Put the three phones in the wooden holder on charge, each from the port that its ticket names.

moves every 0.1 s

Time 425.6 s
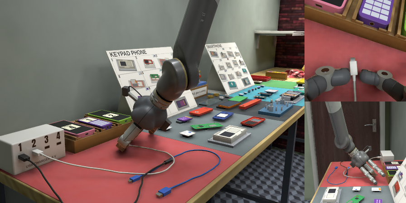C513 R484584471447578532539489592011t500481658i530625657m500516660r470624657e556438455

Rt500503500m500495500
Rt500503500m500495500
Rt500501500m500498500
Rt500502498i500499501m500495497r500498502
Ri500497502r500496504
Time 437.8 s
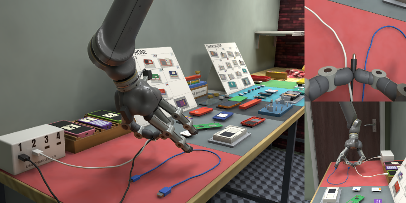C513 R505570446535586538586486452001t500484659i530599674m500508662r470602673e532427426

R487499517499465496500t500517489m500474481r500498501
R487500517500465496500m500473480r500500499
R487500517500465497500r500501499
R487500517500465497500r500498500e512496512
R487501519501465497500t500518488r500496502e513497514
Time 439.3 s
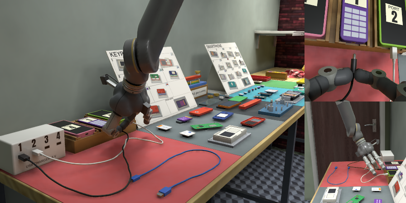C513 R480574475476583551559471575001t500484659i530594677m500508662r470594676e544430442

Rt500509494m500485491r500497501
R500500500i500501500r500499500
R498500501r500502499
R495500503
R493500504500500499500
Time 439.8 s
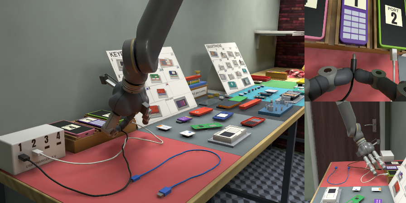C513 R479574476476583551559471575001t500484659i530593677m500508662r470592677e544431442

R494500503
R494500503
R496500503
R497500502
R497500502
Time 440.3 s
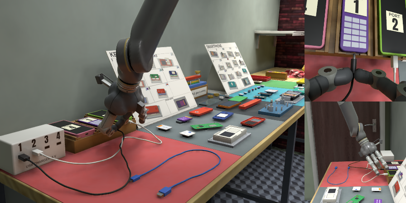C513 R476574478476583551559471575001t500484659i530594677m500508662r470593677e542432441

R497500502
R497500502e502502503
R498500502
Rt500511493i500501499m500483489r500502499
R499500501t500510494i500500499m500484490r500501500
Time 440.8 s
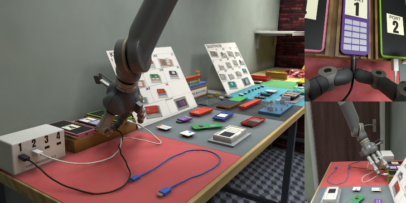C513 R475574478476583551559471575001t500484659i530594677m500508662r470593677e542433442

Rt500509495m500485491
hold
R499500501i500501500
R498500502t500510494m500484490
R497500503t500512493m500482488
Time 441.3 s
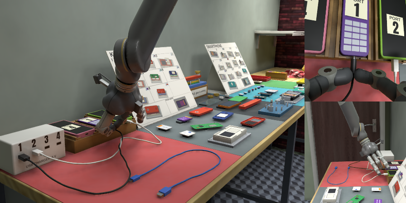C513 R474574479476583551559471575001t500484659i530594676m500508662r470594677e542433442

R497500503t500513492m500479486
R496500503t500515491m500477484
R496500503t500516490m500475482
Rt500518489m500473480
R497500503
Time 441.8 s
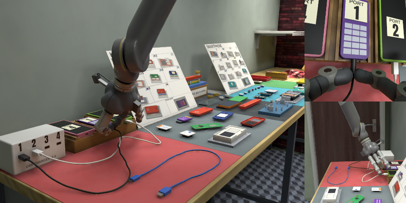C513 R473574479476583551559471575001t500484659i530594676m500508662r470594677e542433442

Rt500518488
hold
hold
R498500503
R497500503
R496500503
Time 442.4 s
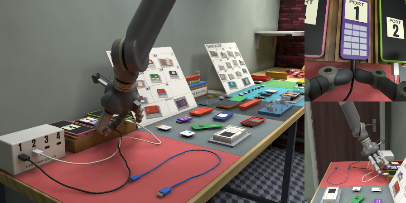C513 R473574479476583551559471575001t500484659i530594676m500508662r470594677e542433442

hold
hold
R498500502t500509494m500485491
R500500501t500501500m500499500
Rt500498500m500501500
Rt500497500m500503500
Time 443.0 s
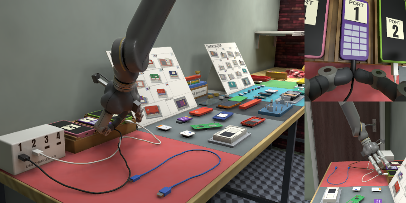C513 R473574480476583551559471575002t500483659i530594676m500509662r470594677e542433442

R500500500t500495500m500505500
R501499498t500494499i500509496m500509499r500509496
R504496494t500499499i500519490m500507499r500517491
R509493487500499500500t500501499i500520488m500504499r500517490
R515493476500496501500i500516489m500501499r500515490
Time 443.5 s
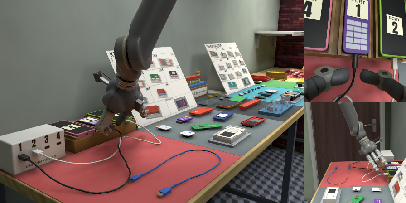C513 R475573477476583551558471576014t500479658i530611668m500517661r470608670e542430441

R520494466500492501500t500498499i500512490m500503499r500513490e513486502
R523496460499484502500t500496500i500509493m500505500r500511491e521488510
R523498459499477503500t500496500r500508494e528492518
R522499461498472504500i500503498e537497526
R520499464497470504500m500501500r500502498e543502529
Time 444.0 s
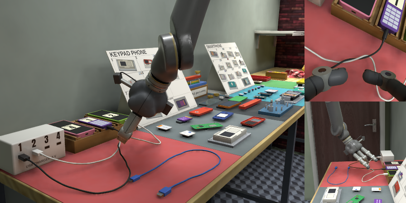C513 R486570456457582538531473591022t500476658i530624657m500522660r470624658e555425447

R519500466496469504500
R519500467495468503500
R518500469495467503500
R517501469495467503500
R517502469494468502500
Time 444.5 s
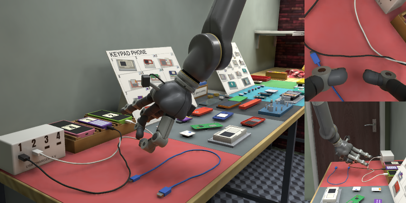C513 R496570435440580497469481593022t500476658i530625657m500522660r470624657e578428460

R517502467494468501500
R518503466495468500500
R518504465495470499500
R518506463495475499500
R518508462496481499500
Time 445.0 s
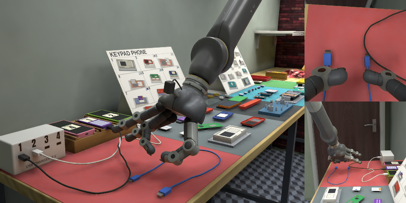C513 R506572414452579461426488566022t500476658i530625657m500522660r470624657e594439468

R516510466498488499500
R512512474499495499500
R508512484
R504511492
R502507497500499500500
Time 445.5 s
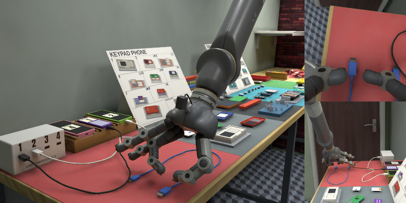C513 R511578404456578457421489561022t500476658i530625657m500522660r470624657e589444469

hold
hold
R500499500
hold
hold
R500504500500501500500
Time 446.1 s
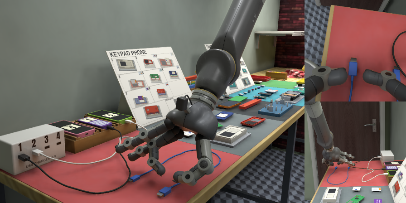C513 R511578403456579456421489560022t500476658i530625657m500522660r470624657e589444469

R500508500
R499512499499501500500
R499513500t500505500m500495500
R500510500500501500500
R501506500t500505500m500494500
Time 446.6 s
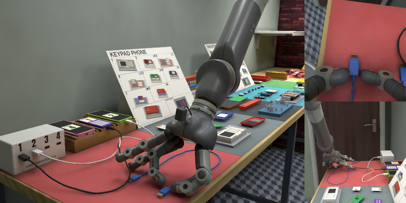C513 R511584403455578456422490562015t500480658i530625657m500518661r470624657e587450470

Rt500504500m500494500
R500501500t500503500m500494500
Rt500498500m500494500
Rt500501498i500499501m500495496r500498502
Rt500502498i500498502r500496504
Rt500505498i500497503m500495497r500495504
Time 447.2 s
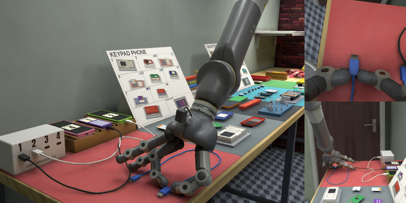C513 R511584403455578457422490562009t500480658i530624658m500513660r470624658e587450470

R500499500t500504499r500494505
R500494500i500498502
R500488499
R500476500r500497502
R497466501500501500500i500499501r500497502
